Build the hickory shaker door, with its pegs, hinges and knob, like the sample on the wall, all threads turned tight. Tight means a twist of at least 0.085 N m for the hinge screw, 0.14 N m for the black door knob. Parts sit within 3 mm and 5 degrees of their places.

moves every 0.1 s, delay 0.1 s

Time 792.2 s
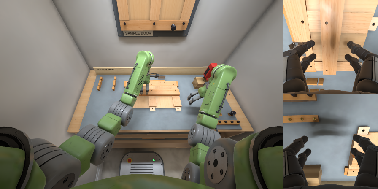C557 R591651335500600500400500499105t519439647i518560647m482561647r482439647e560615270 L501654364500600500501500400076t518546647i518454647m482455647r482545647e472617297 E500556

L498523499
L498520499
L499511499501501499500
hold
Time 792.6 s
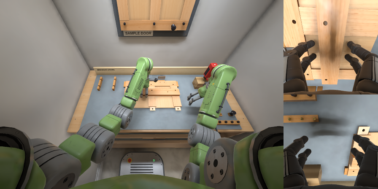C557 R591651335500600500400500499105t519439647i518560647m482561647r482439647e560615270 L500664364500600500501500400076t518546647i518454647m482455647r482545647e471621295 E500556

hold
Lt500498500i500502500m500502500r500498500
Lt500492500i500508500m500508500r500495500
Lt500490500i500509500m500509500
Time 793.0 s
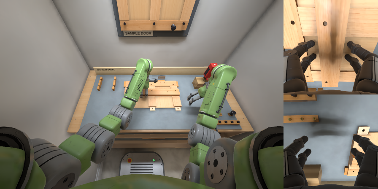C557 R591651335500600500400500499105t519439647i518560647m482561647r482439647e560615270 L501665364500600500500500400074t518545647i518455647m482455647r482545647e471622295 E500556

Lt500496500i500505500m500505500r500495500
Lt500497500i500504500m500504500r500495500
Lt500499500i500501500m500501500r500499500
Lt500494499i500508499m500508499r500493499
Lt500499500i500501500m500501500r500498500
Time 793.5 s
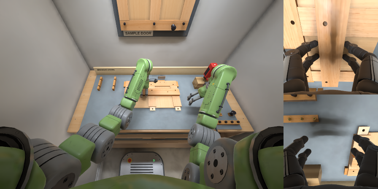C557 R591651335500600500400500499105t519439647i518560647m482561647r482439647e560615270 L501665364500600500500500400059t518538647i518463647m482463647r482539647e471622295 E500556

Lt500494499i500508499m500508499r500492499
Lt500482496i500525493m500525493r500475494
Lt500469489i500542483m500542483r500459484
Lt500466486i500546478m500546478r500454479
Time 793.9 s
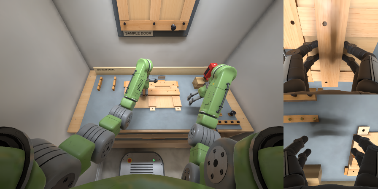C557 R591651335500600500400500499105t519439647i518560647m482561647r482439647e560615270 L500665364500600500500500400050t518534646i518467646m482468646r482534646e471622295 E500556

Li500545479m500544479r500455480
Lt500467487
Lt500468488
Lm500545479
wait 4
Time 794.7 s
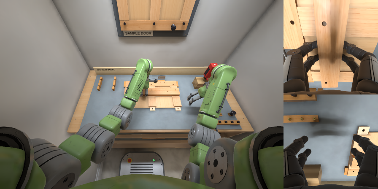C557 R591651335500600500400500499105t519439647i518560647m482561647r482439647e560615270 L500665364500600500500500400048t518532646i518468646m482469646r482532646e471622295 E500556

L499497499
hold
L499498499500500500500
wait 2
L499487498
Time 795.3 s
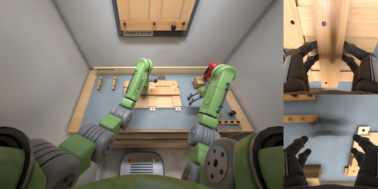C557 R591651335500600500400500499105t519439647i518560647m482561647r482439647e560615270 L500665364500600500500500400048t518532646i518468646m482469646r482532646e471622295 E500556

L499477494
L500482479
L500493462
L499499450
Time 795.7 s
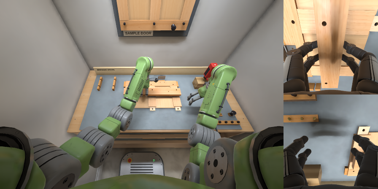C557 R591651335500600500400500499105t519439647i518560647m482561647r482439647e560615269 L500659358500600501500501400048t518532646i518468646m482469646r482532646e471622293 E500556

L499502446
L499504444
L500504445
R499499500 L500507447
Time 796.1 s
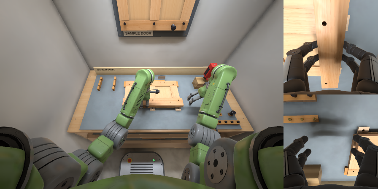C557 R591651335500600500400500499105t519439647i518560647m482561647r482439647e560615270 L501660336500600501500501400048t518532646i518468646m482469646r482532646e466626275 E500556

L500510450
L500512459
L499513470
L499509484
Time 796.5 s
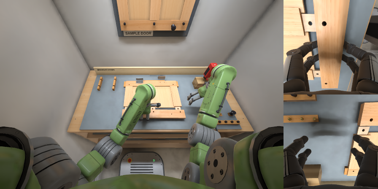C557 R591651336500600500400500499105t519439647i518560647m482561647r482439647e560615270 L501665317500600501500501400048t518532646i518468646m482469646r482532646e460630259 E500556

hold
hold
hold
L499499498500499499500
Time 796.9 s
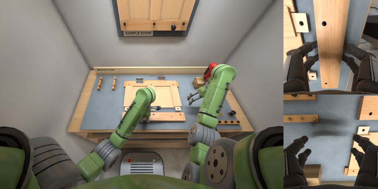C557 R591651336500600500400500499105t519439647i518560647m482561647r482439647e560615270 L501666314500600500500500400048t518532646i518468646m482469646r482532646e459632256 E500556

L499499498
L499501499500500498500
L499505499499501497500
L498507499
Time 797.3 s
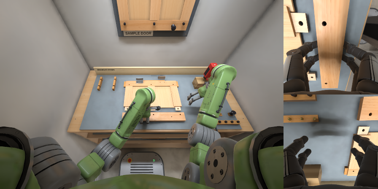C557 R591651336500600500400500499105t519439647i518560647m482561647r482439647e560615270 L501667314500600500501500400048t518532646i518468646m482469646r482532646e459632256 E500556

L499505500499500498500e498502500
L499504499500500499500t500483495i500525493m500524493r500476493e499500500
Lt500499500i500501500m500501500r500499500e499500500
Lt500501500i500499500m500499500r500501500
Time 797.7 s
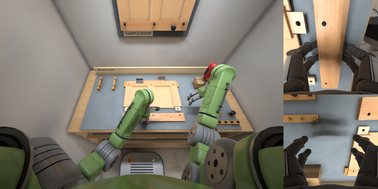C557 R591651336500600500400500499105t519439647i518560647m482561647r482439647e560616270 L501670314502600499500499400049t519533646i518468646m482468646r482533646e458634256 E500556

Lt500501500i500499500m500499500r500501500
Lt500502500i500499500m500499500r500501500
Lt500502500i500499500m500499500r500502500
Lt500509500i500492500m500491500r500508500
Lt500507501i500491500m500490501r500509501
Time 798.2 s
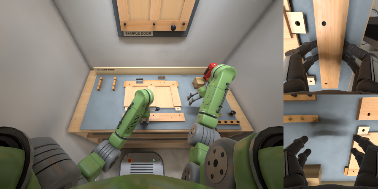C557 R591651336500600500400500499105t519439647i518560647m482561647r482439647e560616270 L501670314502600499500499400055t519535646i518465646m482466646r482536646e458634256 E500556

Li500493500m500489501r500506501
Li500498500m500491501r500502500
L499499499502500500500m500492500
L500498499505500500500m500493500
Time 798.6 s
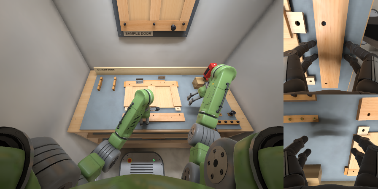C557 R591651336500600500400500499105t519439647i518560647m482561647r482439647e560616271 L501670314502600499500499400069t519542647i518457646m482458646r482543647e458634256 E500556

L500496498510500500500m500499500
L499494497514500501500m500504500
L501493496515500501500
L506494496513500501500m500504500
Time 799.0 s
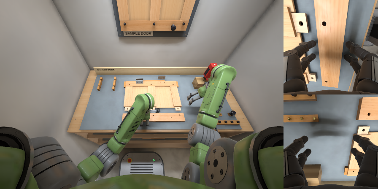C557 R591651336500600500400500499105t519439647i518560647m482561647r482439647e560616270 L501669314502599510500510401069t519543647i518457646m482453647r482543646e456637251 E500556

L513496498508500500500
L522498500
L528500500501500500500
L529499500
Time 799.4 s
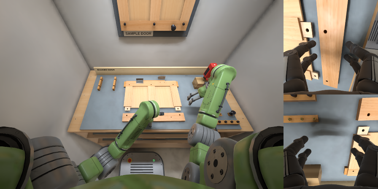C557 R591651336500600500400500499105t519439647i518560647m482561647r482439647e560616271 L505667314501597526500526403069t519543647i518457646m482457647r482543646e457639250 E500556

L522499502
L511499507
L503499512
L499499514
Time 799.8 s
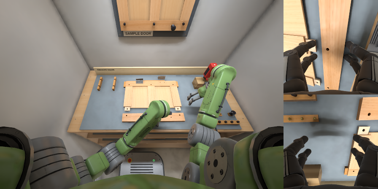C557 R591651336500600500400500499105t519439647i518560647m482561647r482439647e560616270 L516667316500597526500526403069t519543647i518457646m482457647r482543646e462638254 E500556

L499500514
L499500513r500498500
L499499512r500498501
L499499510t500498499r500497501
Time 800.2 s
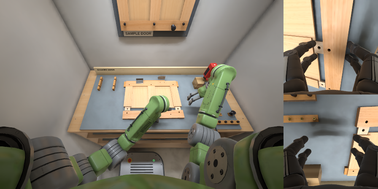C557 R591651336500600500400500499105t519439647i518560647m482561647r482439647e560616270 L517667322500597526500526403070t519544647i518457646m482457647r482544646e465638258 E500556

L499499510
L499500509r500496500
L499499509t500498500
L499499510
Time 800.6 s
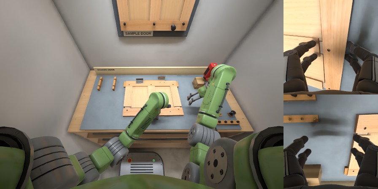C557 R591651336500600500400500499105t519439647i518560647m482561647r482439647e560616270 L517667327500597526500526403070t519543646i518457646m482457647r482544647e466637260 E500556

L499499507
L499499503r500496500
hold
hold
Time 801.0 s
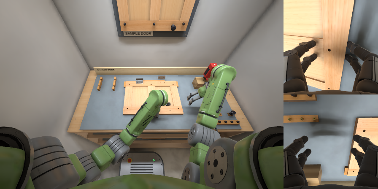C557 R591651336500600500400500499105t519439647i518560647m482561647r482439647e560616270 L517667329501597526500526403070t518544646i518457646m482457647r482544647e467636262 E500556

L499495496t500497500
L499489492r500494499
L499484493t500497500
L499482496t500500501r500499500
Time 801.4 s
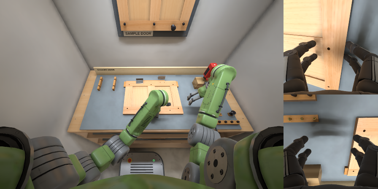C557 R591651336500600500400500499105t519439647i518560647m482561647r482439647e560616270 L517665328501597526500526403068t518542646i518457646m482457647r482541647e467636261 E500556

L499487498t500501500r500503500
Lt500502500
hold
hold
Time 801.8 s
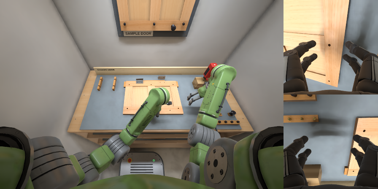C557 R591651336500600500400500499105t519439647i518560647m482561647r482439647e560616270 L516660327501596526500526404068t519542647i518457646m482457647r482540646e468634262 E500556

hold
hold
L499500499
hold
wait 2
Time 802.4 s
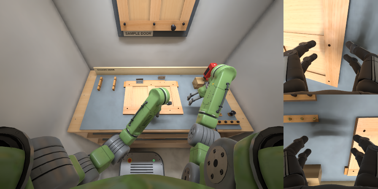C557 R591651336500600500400500499105t519439647i518560647m482561647r482439647e560616270 L516660327501597526500526403069t519542647i518457646m482457647r482542646e468634262 E500556

B500504500
B500517500
L498500499 B499532500
B499544500
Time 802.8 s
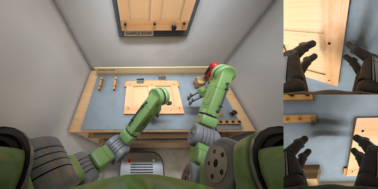C557 R589652336499600500400499499105t519439647i518560647m482561647r482439647e558616270 L515660327500597526500526403069t519542647i518457646m482457647r482542646e466634262 E500556

B499547501
B500542501
B500528501
hold
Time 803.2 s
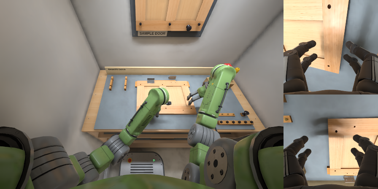C557 R592650336501600500400501499105t519439647i518560647m482561647r482439647e565616270 L518660327502597526501526403069t518542647i518457646m482457647r482542646e473635262 E500556

hold
hold
hold
hold
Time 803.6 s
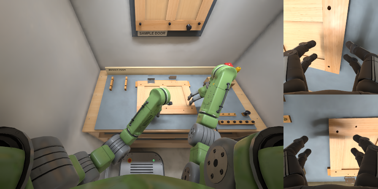C557 R590652335499600500400499499105t519439647i518560647m482561647r482439647e558616270 L516660327500597526500526403069t519542647i518457646m482457647r482542646e466634262 E500556

hold
hold
hold
hold
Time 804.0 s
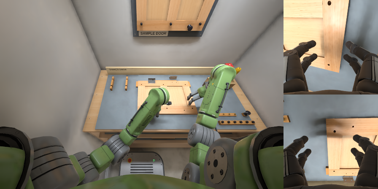C557 R591651336500600500400500499105t519439647i518560647m482561647r482439647e561616270 L517660327501597526500526403069t519542647i518457646m482457647r482542646e469635262 E500556

hold
hold
Rt500498500i500503500m500503500r500497500
Rt500493500i500507500m500507500r500493500
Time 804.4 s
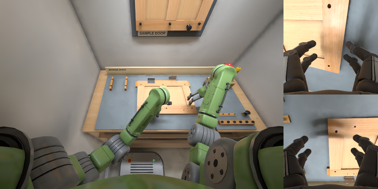C557 R591652336500600500400500499105t519439647i518560647m482561647r482439647e559616270 L516660327500597526500526403069t519542647i518457646m482457647r482542646e467634262 E500556

Rt500490500i500511500m500511500r500489500
Rt500490500i500510500m500510500r500490500
hold
hold
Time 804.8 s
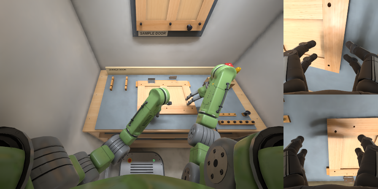C557 R591651336500600500400500499126t519427647i518573646m482573647r482427647e560616270 L517660327501597526500526403069t519542647i518457646m482457647r482542646e468634262 E500556

hold
hold
R500499498500498500500t500504500i500497500m500497500r500503500
R502500496500496500500t500509500i500491500m500491500r500509500
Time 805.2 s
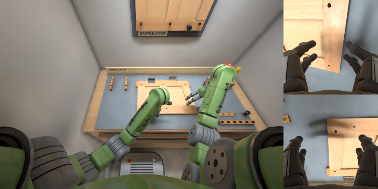C557 R591651336500600500400500499126t519426647i518574647m482574647r482426647e560616270 L516660327501597526500526403069t519542647i518457646m482457647r482542646e468634262 E500556

R504501495500494500500t500511500i500488500m500488500r500511500
R505501493500492500500t500510500i500489500m500489500r500511500e500497496
R507502492500490500500t500507500i500489500m500489500r500510500e500494493 Le500499500
R508502491500487500500t500506500i500489500m500489500r500510500e500493493 Le500501500
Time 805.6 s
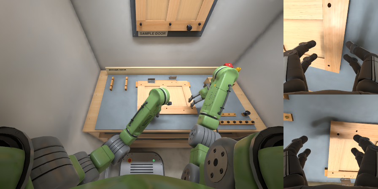C557 R593653333500600500401500488105t519439647i518560647m482560647r482439647e560616269 L517661327501597526500526403069t519542647i518457646m482457647r482542646e468635262 E500556

R509502490500486499500t500505500i500489500m500489500r500510500e500496493 Le500502501
R509503489500486499500t500506499i500489499m500489499r500510499
R509503490500487500500t500507500i500489495m500489496r500511498
R509503490500487500500t500508500i500488490m500488491r500511493
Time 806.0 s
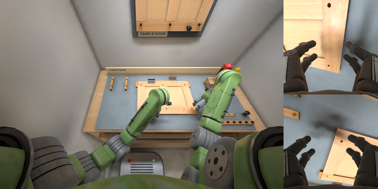C557 R598655330500600500405500467084t519447647i518546646m482547646r482452647e560614266 L517661327501597526500526403069t519542647i518457646m482457647r482542646e468635262 E500556

R510502490500486500500t500508499i500487485m500487485r500513487
R510502490500486500500t500509495i500489488m500489487r500512486
R509502490500486500500t500509492i500490494m500490493r500511491
R509502490500487500500t500509489i500490498m500490498r500510496
